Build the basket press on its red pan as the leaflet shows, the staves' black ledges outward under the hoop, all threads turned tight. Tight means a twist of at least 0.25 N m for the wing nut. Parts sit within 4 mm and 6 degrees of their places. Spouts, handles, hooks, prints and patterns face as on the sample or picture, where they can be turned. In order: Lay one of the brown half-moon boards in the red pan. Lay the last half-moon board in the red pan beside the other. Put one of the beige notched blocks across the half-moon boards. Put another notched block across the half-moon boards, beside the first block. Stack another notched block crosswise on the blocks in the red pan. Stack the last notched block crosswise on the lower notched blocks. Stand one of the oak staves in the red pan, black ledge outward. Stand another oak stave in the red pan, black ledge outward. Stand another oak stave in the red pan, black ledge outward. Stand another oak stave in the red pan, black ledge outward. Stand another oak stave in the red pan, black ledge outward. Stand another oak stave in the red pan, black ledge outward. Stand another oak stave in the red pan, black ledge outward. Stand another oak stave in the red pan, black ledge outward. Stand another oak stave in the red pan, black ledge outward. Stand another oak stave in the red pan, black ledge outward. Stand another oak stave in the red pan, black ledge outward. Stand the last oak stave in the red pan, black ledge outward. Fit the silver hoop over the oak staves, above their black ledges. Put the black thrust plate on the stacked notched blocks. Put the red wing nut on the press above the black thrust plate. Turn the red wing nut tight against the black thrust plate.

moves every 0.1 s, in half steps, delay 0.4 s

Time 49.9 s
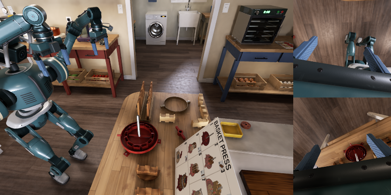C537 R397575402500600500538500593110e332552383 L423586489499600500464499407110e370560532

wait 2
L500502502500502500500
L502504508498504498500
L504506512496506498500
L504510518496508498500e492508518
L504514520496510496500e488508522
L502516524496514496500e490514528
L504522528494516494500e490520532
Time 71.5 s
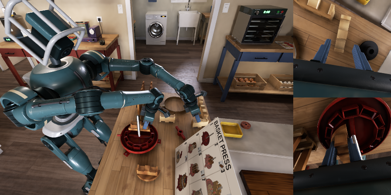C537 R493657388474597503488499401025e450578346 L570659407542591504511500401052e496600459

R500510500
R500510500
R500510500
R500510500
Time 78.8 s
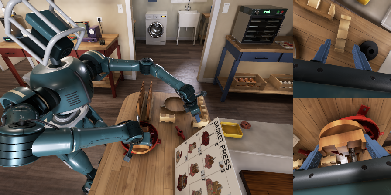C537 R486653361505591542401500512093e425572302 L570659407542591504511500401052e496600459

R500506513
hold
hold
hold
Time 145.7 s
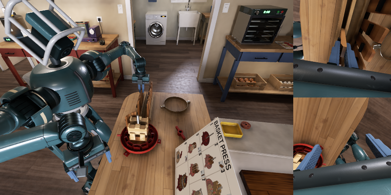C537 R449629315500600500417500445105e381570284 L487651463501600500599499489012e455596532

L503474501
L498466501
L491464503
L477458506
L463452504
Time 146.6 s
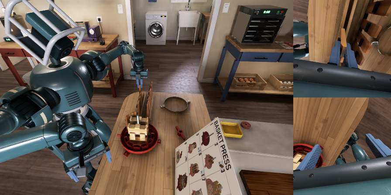C537 R449629315500600500417500445105e381570284 L483640464501600500599499489011e453596532

L516426410501566502500e576412425
L527438400501582502500e574422413
L533458392500590500500e570436402
L531484386498590501500e564456398
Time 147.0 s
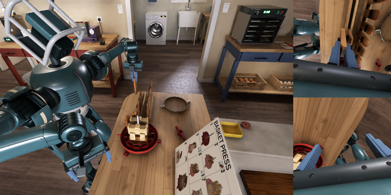C537 R449629315500600500417500445105e381570284 L477622456501600500597499476011e459589529

L528518391498588501500e557480402
L524548397500588500500e554502405
L517570414500580500500e545520423
L510578431498568501500
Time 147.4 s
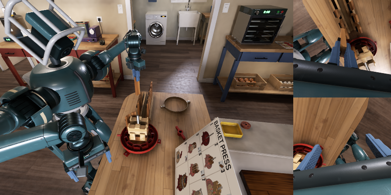C537 R449629315500600500417500445105e381570284 L482611434500600501564500424011e475572510

L505578446497546499500
L503572459499526498500
L504554473500512500500
L501534485
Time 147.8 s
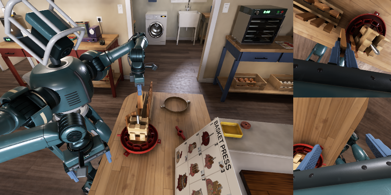C537 R449629315500600500417500445105e381570284 L487622412500600501507501400011e487571489

L500516494
hold
L500500500
hold
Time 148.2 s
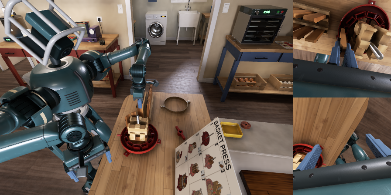C537 R449629315500600500417500445105e381570284 L487635404500600500489500401011e492577480

hold
L499502498
L501506496
L500508494
L498506494
L498506494
L500508494
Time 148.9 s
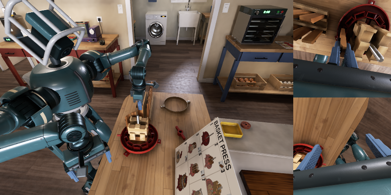C537 R449629315500600500417500445105e381570284 L487637403500600500489500401011e492578479

L500508494
L500506494499500498500
L499508496
L499510498
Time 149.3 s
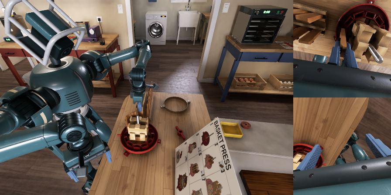C537 R449629315500600500417500445105e381570284 L487638402500600500489500401011e493579477

L500510500
L500510500
L500510500
L500510500
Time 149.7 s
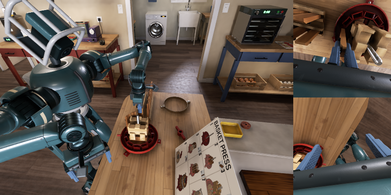C537 R449629315500600500417500445105e381570284 L487640401501600500489500401011e493579476

L500508500
L500508500
L500510500e499498498
L500510500
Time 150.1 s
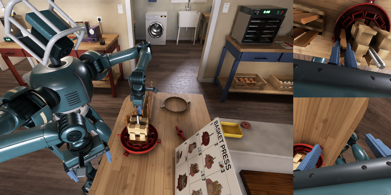C537 R449629315500600500417500445105e381570284 L487642401501600500489500401011e494581476

L500510500
L500510500
hold
hold
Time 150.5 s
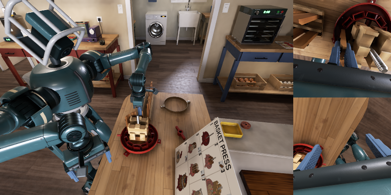C537 R449629315500600500417500445105e381570284 L487644401501600500489500401011e494581475

L500500500
hold
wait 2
L500500500500500500510
L500500500500500500508
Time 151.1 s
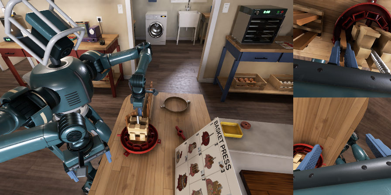C537 R449629315500600500417500445105e381570284 L487646401501600500489500401011e494581475

hold
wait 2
L500492500
L500482500
L500470500
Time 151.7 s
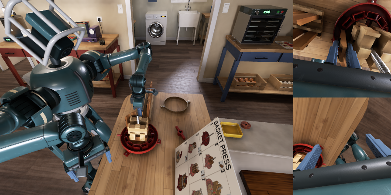C537 R449629315500600500417500445105e381570284 L487646401501600500489500401019e494581475

L501458502
L501460508500496500500
L500470519500490500500
L498478532500478500500
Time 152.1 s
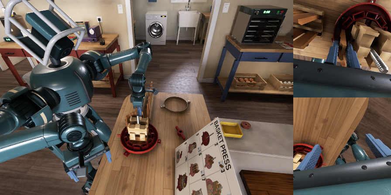C537 R449629315500600500417500445105e381570284 L487644401501600500489500401019e494581475

L498484543500464500515
L500490555501448502500
L499494564501432502500e477494567
L497498573500422500500e470496572
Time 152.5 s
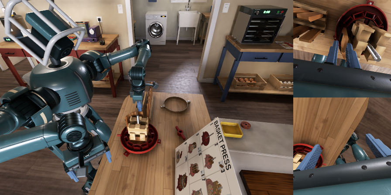C537 R449629315500600500417500445105e381570284 L487636403501600500492500400019e492577478

L497502577500416500500e465504577
L498504579500412500500
L498506579500412500500
L497508577500416500500
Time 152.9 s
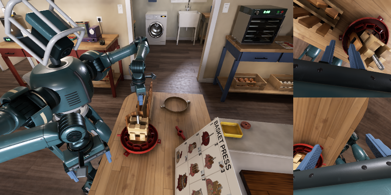C537 R449629315500600500417500445105e381570284 L486633415500600500531500405034e488576490

L497512573500422500500
L497518566500440500500
L497522560502460499500
L498524543502480499500
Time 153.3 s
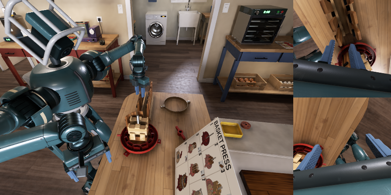C537 R449629315500600500417500445105e381570284 L486634432500600499582500443034e480579507

L500524523
L501516508
L501506502
L500500500
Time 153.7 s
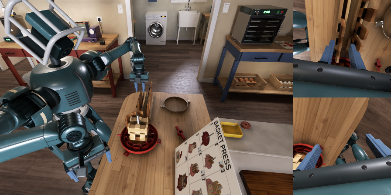C537 R449629315500600500417500445105e381570284 L485638447500600499599500486034e469586521

hold
L500500500
L500506500
L499514503
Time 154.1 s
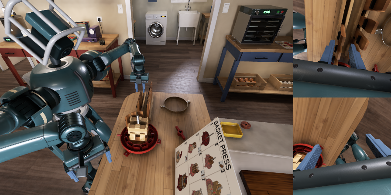C537 R449629315500600500417500445105e381570284 L485641450501600500599499489034e467589523

L499528503501500502500
L500540500
L500538500
L500526500
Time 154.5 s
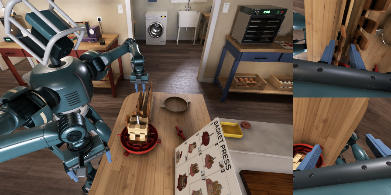C537 R449629315500600500417500445105e381570284 L485642450500600500599499489034e467589523

L500512500
L500504500
hold
L500500500500500500466
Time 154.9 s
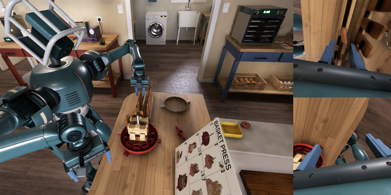C537 R449629315500600500417500445105e381570284 L485649450500600500599500489034e467591523

hold
hold
hold
hold
hold
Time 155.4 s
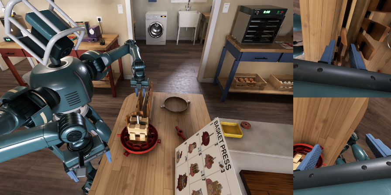C537 R449629315500600500417500445105e381570284 L485651450500600500599500489033e467591523

hold
hold
L500488500e498490501
L500476500
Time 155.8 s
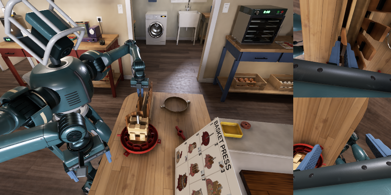C537 R449629315500600500417500445105e381570284 L485651450499600500599500489011e467591523

L498466501
L494460502499502498500
L483450506500506500500
L473442507500514500500
L471428502500530500500
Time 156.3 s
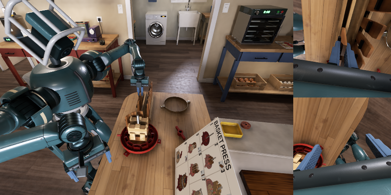C537 R449629315500600500417500445105e381570284 L485647450500600500599500489011e467590523

L472418493501546502500
L483412476501562502500e521454474
L498412458500574500500e534444457
L519422438500580500500e546440438
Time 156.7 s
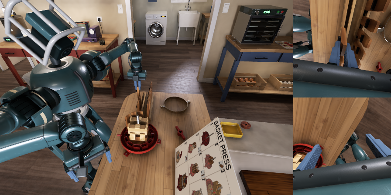C537 R449629315500600500417500445105e381570284 L481635451501600499598499480011e465588525

L537438422501584502500e554444422
L550452411500586500500e555454413
L555470409500584500500e550470413
L557490407498584501500e547484410
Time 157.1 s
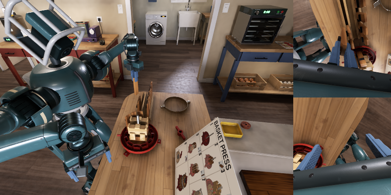C537 R449629315500600500417500445105e381570284 L478616445500600500577499436011e469579520

L552510406498584501500
L542538414497582499500
L531564424497580499500
L518582441499570498500
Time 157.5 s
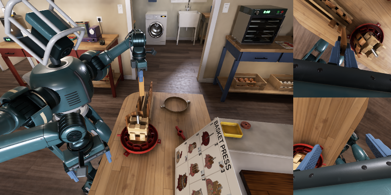C537 R449629315500600500417500445105e381570284 L489606425499600500522500403011e480569501

L506590456499556498500e520536466
L498586469499536498500
L495574479500518500500
L495554487498508501500
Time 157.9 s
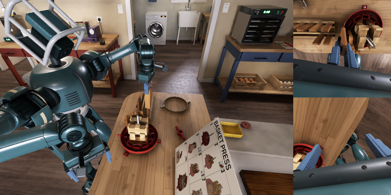C537 R449629315500600500417500445105e381570284 L497616407499600500462499408011e489572483

L496532493
L497514499
hold
hold
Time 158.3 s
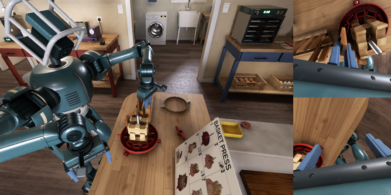C537 R449629315500600500417500445105e381570284 L497635400500600500441499419011e494581476

L500500500
L499502498
L497506497502500499500
L496506495
L496506495
L498506494
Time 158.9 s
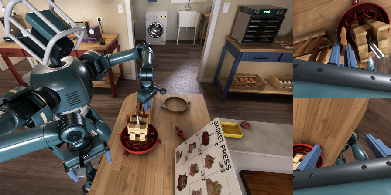C537 R449629315500600500417500445105e381570284 L496636400500600499441499419011e494582476

L498508494501500497500
L496506495
L496506495
L499508496
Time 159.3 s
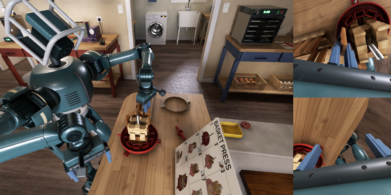C537 R449629315500600500417500445105e381570284 L496638399500600500441500419011e494582474

L499510498
L500510500
L500510500
L500510500
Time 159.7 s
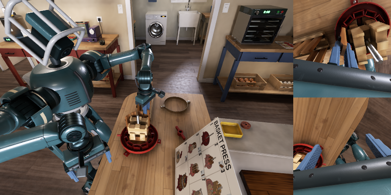C537 R449629315500600500417500445105e381570284 L495639398501600501441501419011e494583473

L500510500
L500510500
L500510500
L500510500
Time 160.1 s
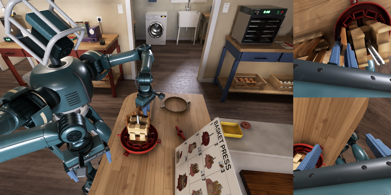C537 R449629315500600500417500445105e381570284 L495642398501600501441501419011e495584473

L500510500
L500510500
L500508500
L500504500
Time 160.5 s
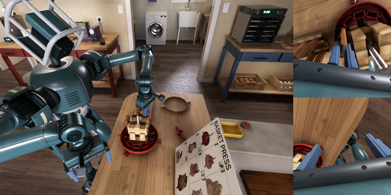C537 R449629315500600500417500445105e381570284 L495644398501600501441501419011e495585473

hold
hold
L500500500
hold
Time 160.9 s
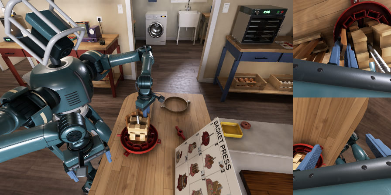C537 R449629315500600500417500445105e381570284 L495645398501600501441501419011e495586473

hold
hold
L500500500500500500510
L500500500500500500508
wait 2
L500496500
L500488500
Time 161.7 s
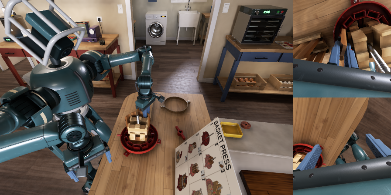C537 R449629315500600500417500445105e381570284 L495645398501600501441501419016e495586473

L500476500
L501462502
L499456504500496500500
L496462514500488500500
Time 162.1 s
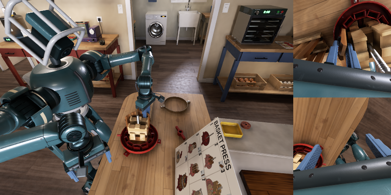C537 R449629315500600500417500445105e381570284 L495645398501600501441501419019e495586473

L494476525500478500515
L493484534500464500500
L491488541500446500500
L489494548500428500500e486488545
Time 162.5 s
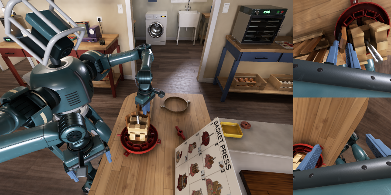C537 R449629315500600500417500445105e381570284 L495638398501600501442501419019e494582473

L487496553500418500500e482488553
L485498554500414500500e481494555
L487502555500410500500e479498556
L487504555500410500500e476500555
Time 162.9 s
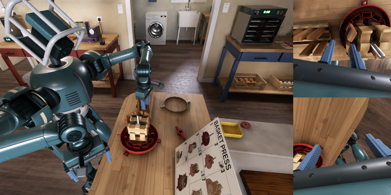C537 R449629315500600500417500445105e381570284 L493633405501600501466501406034e493580480

L485504556500410500500e475504555
L485504556500412500500e472506554
L487506555500412500500e470508555
L487510553500414500500e468510553
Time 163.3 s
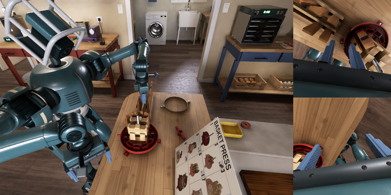C537 R449629315500600500417500445105e381570284 L490633417500600501530501405034e488579492

L487512553500422500500
L488518553500442500500
L490524546500464500500
L493526530500484500500
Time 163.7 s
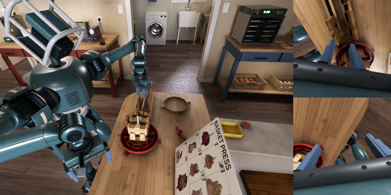C537 R449629315500600500417500445105e381570284 L487634429500600500583500445034e482580505

L494520515
L498510505502500499500
hold
hold
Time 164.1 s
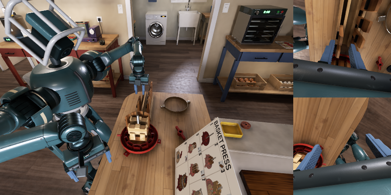C537 R449629315500600500417500445105e381570284 L485638441500600499599500487034e474584516

L502508499
L502518499
L500532500
L500540500497502499500
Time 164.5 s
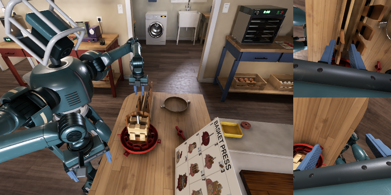C537 R449629315500600500417500445105e381570284 L484641443500600500599500489034e473586517

L500536500
L500524500500500500500
L500510500
hold
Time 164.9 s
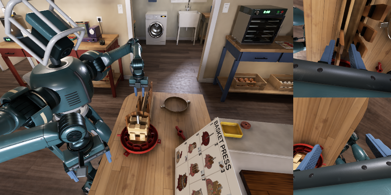C537 R449629315500600500417500445105e381570284 L484645443500600500599500489034e473587517

L500500500
L500500500500500500466
hold
hold
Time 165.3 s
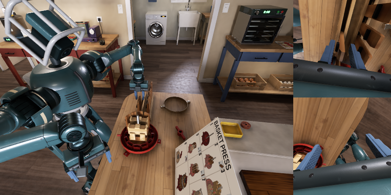C537 R449629315500600500417500445105e381570284 L484651443500600500599500488034e474589517

hold
hold
hold
hold
hold
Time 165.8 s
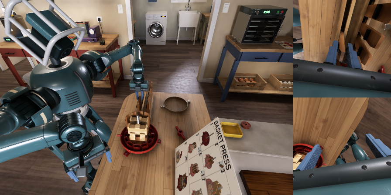C537 R449629315500600500417500445105e381570284 L484651443500600500599500488016e474589517

L500488500
L500476500
L498462501
L494450502500502500500e493480504
L485438505500512500500
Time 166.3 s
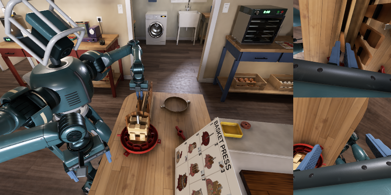C537 R449629315500600500417500445105e381570284 L484650443500600500599500488011e474589517

L479428507500524500500
L478416503500542500500
L480410496500562500500
L492412484503574501500
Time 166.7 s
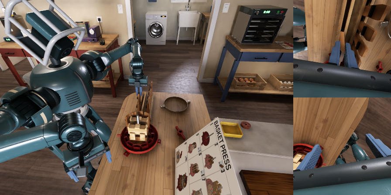C537 R449629315500600500417500445105e381570284 L483641443500600499599500486011e473587518

L509418471503578501500e522456465
L529438454501582502500e530458452
L546460442500582500500
L560484435500584500500
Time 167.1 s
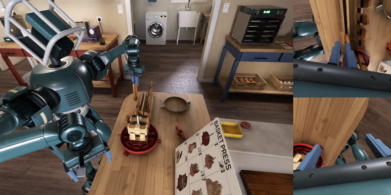C537 R449629315500600500417500445105e381570284 L479622443501600499587499451011e471582518

L566504433500586500500
L568516432500586500500
L568524432500588500500e536508433
L565530431498588501500e532510432
